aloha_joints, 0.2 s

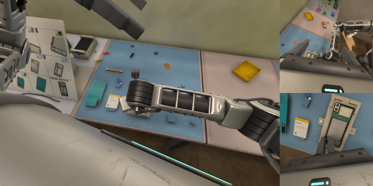R joints 54 0 -93 104 -143 87 62, 292 124 40, 25 21 -95, 65 -76 1, 9. L joints 48 48 -9 135 -73 88 6, 319 117 380, 18 -78 -60, -94 -31 13, 110. Torso joints 455. Base. Head 22 60. Camera 102 25 501, 46 19 -87, 38 -93 0
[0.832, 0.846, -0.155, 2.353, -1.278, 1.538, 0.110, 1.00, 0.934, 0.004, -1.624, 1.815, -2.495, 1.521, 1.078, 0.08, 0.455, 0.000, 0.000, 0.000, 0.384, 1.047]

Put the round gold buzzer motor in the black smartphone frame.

[0.831, 0.846, -0.154, 2.353, -1.278, 1.537, 0.110, 1.00, 0.930, -0.005, -1.627, 1.804, -2.501, 1.514, 1.078, 0.06, 0.455, 0.000, 0.000, 0.000, 0.382, 1.046]
